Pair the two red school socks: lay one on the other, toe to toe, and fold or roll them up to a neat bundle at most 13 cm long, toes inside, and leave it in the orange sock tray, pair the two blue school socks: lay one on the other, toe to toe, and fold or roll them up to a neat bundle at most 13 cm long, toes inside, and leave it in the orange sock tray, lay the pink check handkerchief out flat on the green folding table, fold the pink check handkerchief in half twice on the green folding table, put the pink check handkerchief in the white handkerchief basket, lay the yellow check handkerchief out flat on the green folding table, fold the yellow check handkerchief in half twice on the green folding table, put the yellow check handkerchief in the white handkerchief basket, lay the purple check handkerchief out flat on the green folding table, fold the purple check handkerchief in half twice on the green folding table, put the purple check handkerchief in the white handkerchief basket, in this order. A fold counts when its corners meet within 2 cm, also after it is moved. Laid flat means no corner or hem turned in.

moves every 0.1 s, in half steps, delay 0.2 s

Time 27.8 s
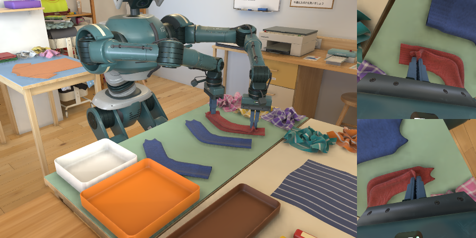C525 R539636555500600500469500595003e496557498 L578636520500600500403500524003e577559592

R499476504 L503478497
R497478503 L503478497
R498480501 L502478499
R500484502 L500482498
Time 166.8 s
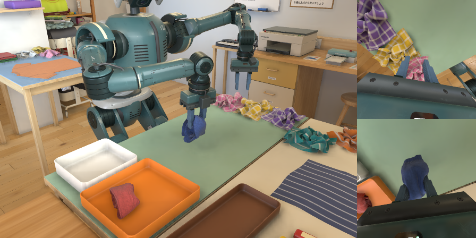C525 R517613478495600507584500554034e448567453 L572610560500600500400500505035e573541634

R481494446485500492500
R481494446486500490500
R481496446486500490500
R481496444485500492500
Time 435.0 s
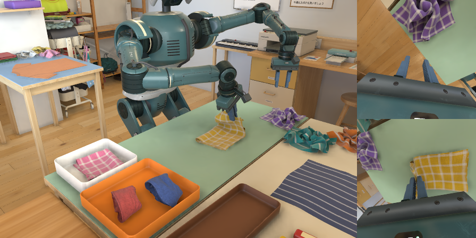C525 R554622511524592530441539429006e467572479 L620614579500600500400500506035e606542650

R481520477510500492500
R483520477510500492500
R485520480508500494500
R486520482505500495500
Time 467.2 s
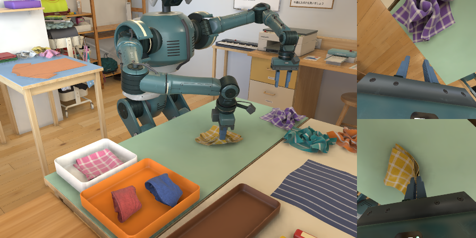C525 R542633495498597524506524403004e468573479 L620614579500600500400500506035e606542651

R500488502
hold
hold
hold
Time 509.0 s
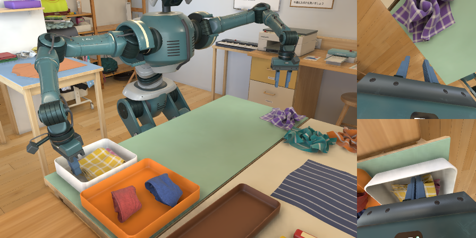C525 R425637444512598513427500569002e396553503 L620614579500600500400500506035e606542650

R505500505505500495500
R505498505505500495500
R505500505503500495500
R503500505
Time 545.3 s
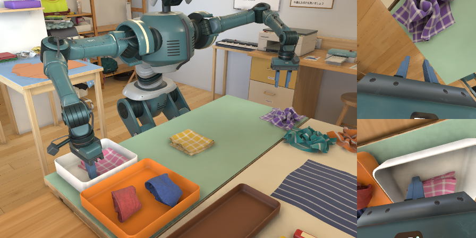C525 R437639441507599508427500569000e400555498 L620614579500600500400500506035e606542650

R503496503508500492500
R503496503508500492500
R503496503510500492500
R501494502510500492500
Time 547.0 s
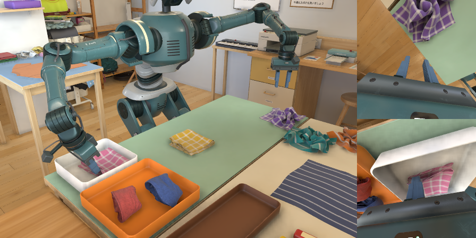C525 R440635444525593527427500568000e403559496 L620614579500600500400500506035e606542650

R497512497489500510500
R497510497489500510500
R499506498489500510500
R497506497489500512500
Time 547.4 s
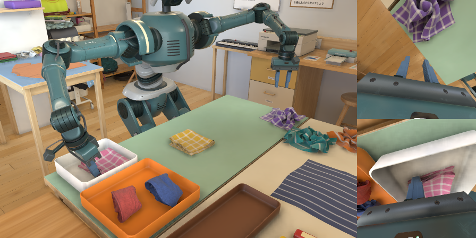C525 R439637443520595522427500568000e402558497 L620614579500600500400500506035e606542650

R497504495489500512500
R499504498489500510500
R497504497489500510500e493500504
R495504497489500510500
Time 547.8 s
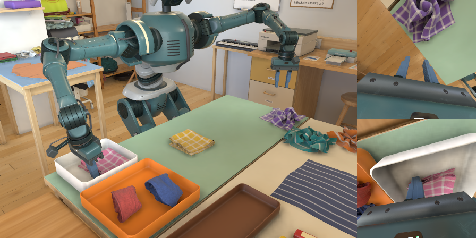C525 R438639443512598513427500569000e401556497 L620614579500600500400500506035e606542650

R497502495489500510500
R497504497492500508500
R499502496494500507500
R499500498497500503500
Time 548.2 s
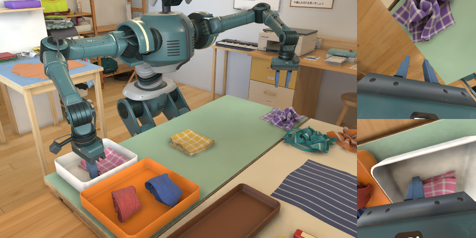C525 R438639442504600505427500569000e400555499 L620614579500600500400500506035e606542650

hold
hold
hold
R495500497
R490498491
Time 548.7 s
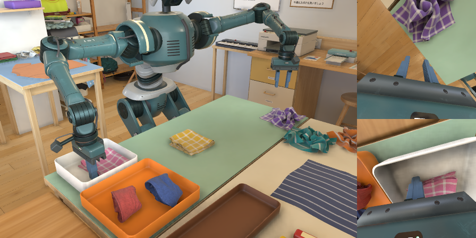C525 R437640441502600503427500569000e400555499 L620614579500600500400500506035e606542650

R488494489
R487488486500500498500
R486480488503500497500
R487472495503500497510
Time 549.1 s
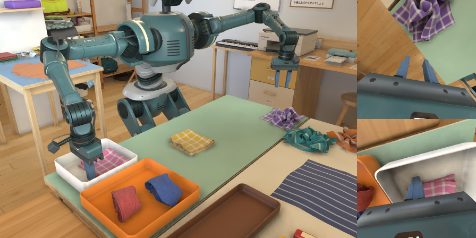C525 R436639440502600503427500569000e400555499 L620614579500600500400500506035e606542650

R490470498502500499507
R494470500502500499511
R491472502502500499500
R491472504502500499511
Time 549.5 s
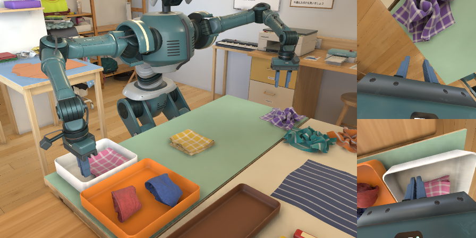C525 R433634438504600505427500569004e399554499 L620614579500600500400500506035e606542650

R492472506503500497500
R492474506503500497503
R493478504
R497484503
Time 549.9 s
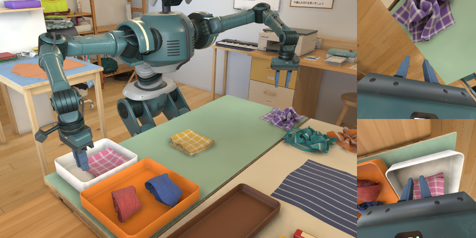C525 R431627439506600507427500569017e398552501 L620614579500600500400500506035e606542650

R500492502
hold
hold
R496500507
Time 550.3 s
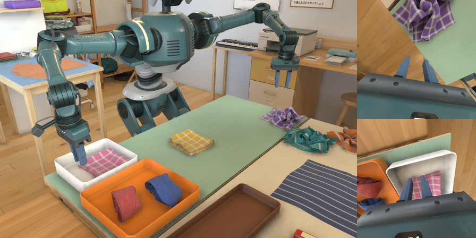C525 R430624440507599508427500569020e397550502 L620614579500600500400500506035e606542650

R494500517500500502496
R491502527498500501500
R490504531497500503496
R488506532497500503500
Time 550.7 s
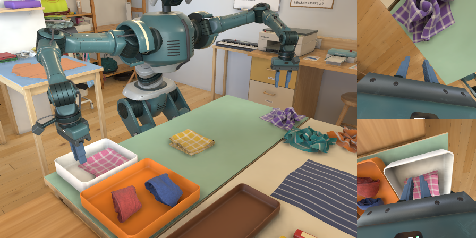C525 R430624442506600507427500569016e396549504 L620614579500600500400500506035e606542650

R489510534497500503500
R489512534495500503500
R490512531495500505496
R493514527497500505500
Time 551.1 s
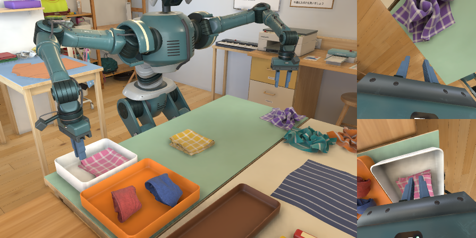C525 R427626450504600504427500569013e393543509 L620614579500600500400500506035e606542650

R496516526497500503500
R494518523497500503500
R495520521498500501500
R497526520e497502503
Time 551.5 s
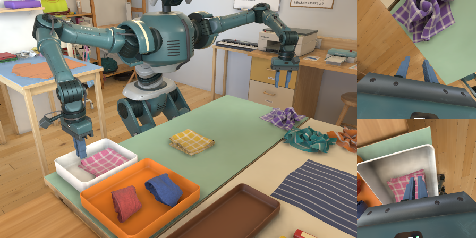C525 R425629456500600501427500569008e392539512 L620614579500600500400500506035e606542650

R498530516500500500503e498508500
R500530508500500500503
R500528502500500500496
R500522500
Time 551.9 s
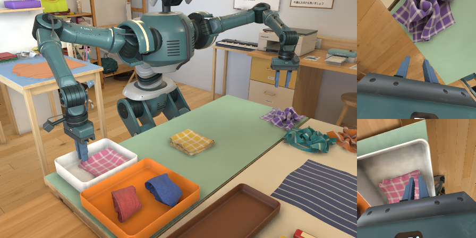C525 R425635459500600500427500569011e391539513 L620614579500600500400500506035e606542650

R500518500
R500512500500500500497
hold
R498502501500500502507
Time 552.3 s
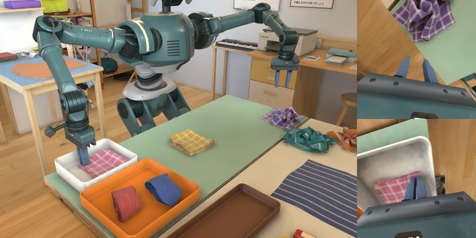C525 R425639459500600500427500569001e392541511 L620614579500600500400500506035e606542651

hold
R500502500
hold
hold
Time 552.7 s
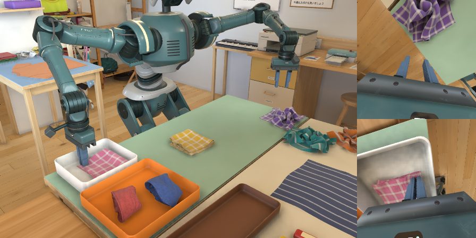C525 R425639459500600500427500569004e392541511 L620614579500600500400500506035e606542650

hold
R500490500
R502476499
R505460497500498498500
R511452499500496498504
R522448502502492500500
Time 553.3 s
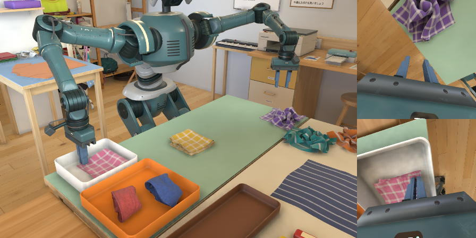C525 R425637459499600500427500569004e392540512 L620614579500600500400500506035e606542650

R538450503502488500500
R544460505500484500500
R545474509500480500503
R548484514500478500500e500512494
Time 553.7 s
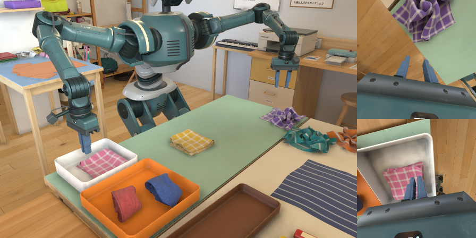C525 R430626459500600500423500564006e391537514 L620614579500600500400500506035e606542650

R549486519500478500500
R552488521500476498500
R555490526500476500500
R562492532502476500500
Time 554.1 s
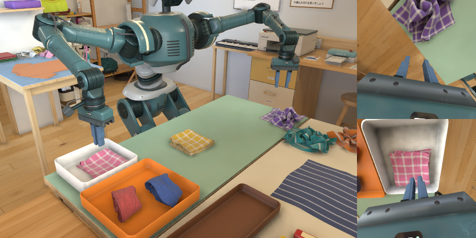C525 R440621462500600500414500551008e392539513 L620614579500600500400500506035e606542650

R562492532502478500500
R562496534500478498500
R555498535500482498500
R546498528500486500500
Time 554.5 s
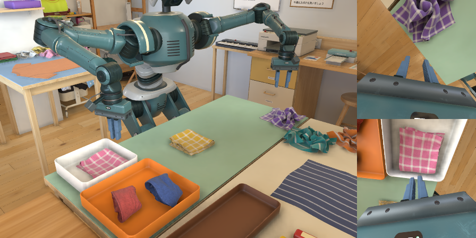C525 R453619469499600500406499535008e393542509 L620614579500600500400500506035e606542650

R536500521500488500500
R519500513
hold
R500500500
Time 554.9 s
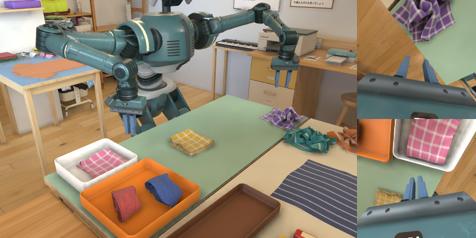C525 R463619475499600500403500524008e396546504 L620614579500600500400500506035e606542650

hold
R499500498
R494500492500504500500
R485500484500508500500
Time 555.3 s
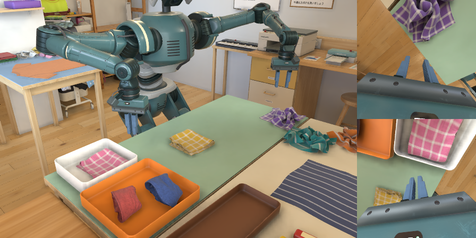C525 R463619476500600500403500523008e396547504 L620614579500600500400500506035e606542650

R479502476500510500500
R475502469500514500500
R470502464500516500500
R467502461500518500503
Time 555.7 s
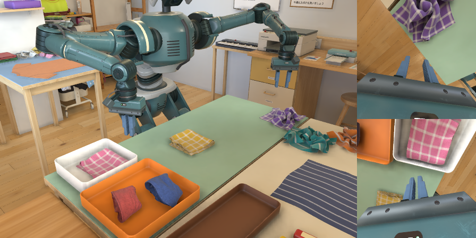C525 R461619472500600500404500528008e396546505 L620614579500600500400500506035e606542651

R465504458500522500503
R466506456500522500496
R466508456500522502500
R465508458500522502500
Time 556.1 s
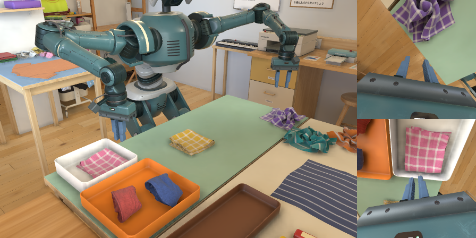C525 R455619465500600500408500539011e395544506 L620614579500600500400500506035e606542651

R467508459498522500500e499510498
R469510459498522500495
R469510459500522500500
R470512464500520502500
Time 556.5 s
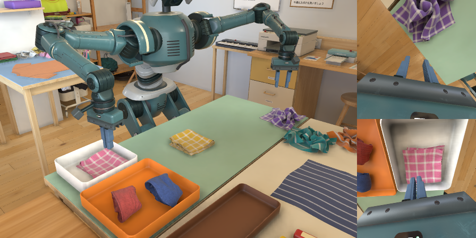C525 R447621455500600500417500556004e395545505 L620614579500600500400500506035e606542651

R471514462500514502500
R471518460500510500500
R471526460
R472534462
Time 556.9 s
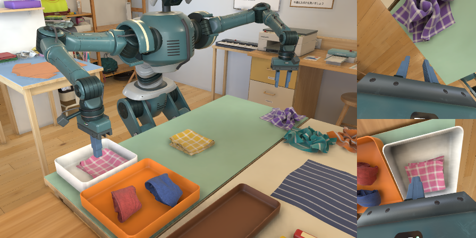C525 R440624446500600500426499567000e396548503 L620614579500600500400500506035e606542650

R478538472
R488540483
R496538493
R497536497
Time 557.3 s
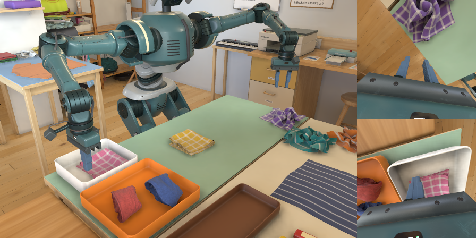C525 R435631438500600501427499569000e399552500 L620614579500600500400500506035e606542650

R498530500
R500524500
R503514503
R506504508
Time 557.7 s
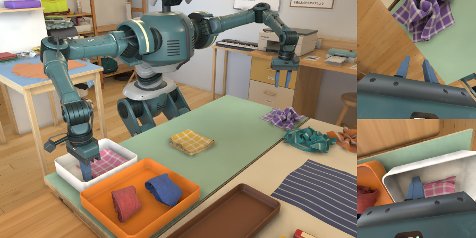C525 R434638437500600501427499569000e400555498 L620614579500600500400500506035e606542650

R510500511
R508500508
R506498508500500498500
R505498505503500497500
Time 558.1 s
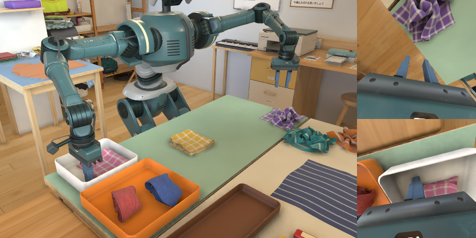C525 R435640439500600501427500569000e400555498 L620614579500600500400500506035e606542650

R505496505505500497500
R507496504505500497500
R505496505503500495500
R505496505503500495500
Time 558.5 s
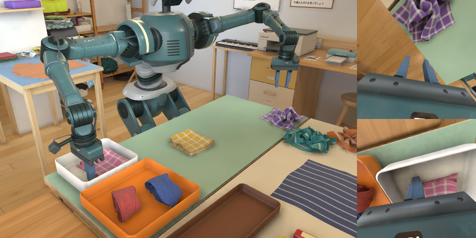C525 R436640440501600502427500569000e400555498 L620614579500600500400500506035e606542650

R506496508505500497500
R510498509505500497500
R509498506503500495500
R507498506503500497500
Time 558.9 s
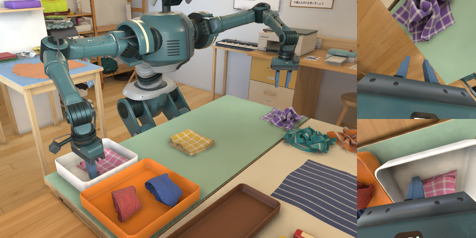C525 R438639441504600506427499569000e400555498 L620614579500600500400500506035e606542650

hold
hold
hold
hold
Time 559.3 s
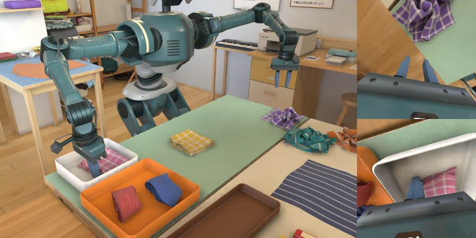C525 R439639442507599508427500569000e400555498 L620614579500600500400500506035e606542650

R497500497
R494500492
R490498489
R487496486
R483494485
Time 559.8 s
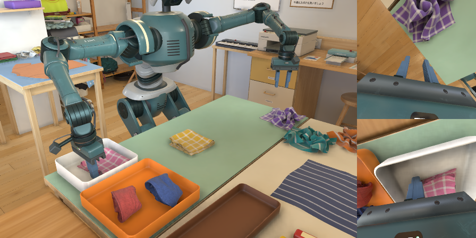C525 R438639441507599508427500569000e400555498 L620614579500600500400500506035e606542650

R485494486
R485488488
R485482492
R486476497
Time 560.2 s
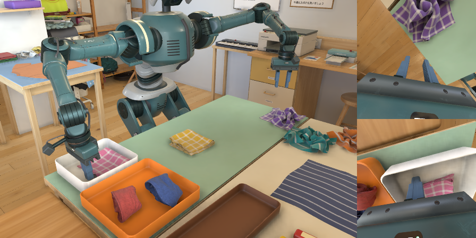C525 R435638439507599508427500569000e401556498 L620614579500600500400500506035e606542650

R490474499500500500510
R493476502
R495478505500500500519
R494476507
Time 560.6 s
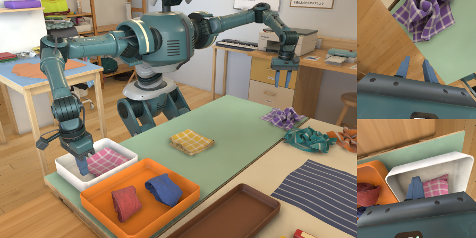C525 R432632438507599508427500569003e400554499 L620614579500600500400500506035e606542650

R494476507500500500510
R494478507
R495480505500500500504
R497484503
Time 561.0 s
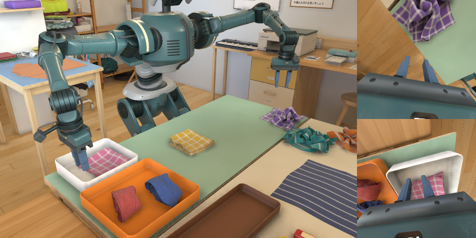C525 R431627439507599508427500568026e398551501 L620614579500600500400500506035e606542650

R497488503
hold
hold
hold
